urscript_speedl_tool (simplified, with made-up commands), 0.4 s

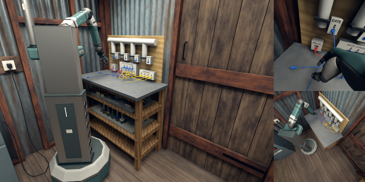R -400 339 1780, -37 89 28, 79 15 59, 16, tips 15 25 125, 15 69 126, 6 44 74. Base. Camera 1325, 0 35 93, 100 -1 0

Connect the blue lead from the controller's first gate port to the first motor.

speedl(in_tool([0.118, 0.025, 0.158, 0.06, -0.50, -0.91]), a=5)
rq_move(211)
set_thumb([0.000, 0.000, 0.000])
set_index([0.000, 0.000, 0.000])
set_middle([0.000, 0.000, 0.000])
set_base([0.000, 0.000, 0.000])
